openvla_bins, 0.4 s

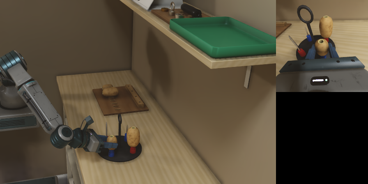R -107 206 1440, 78 18 60, 50 39 -77, 41. Camera 875, 4 -90 -43

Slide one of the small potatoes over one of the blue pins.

128 128 128 128 128 128 122
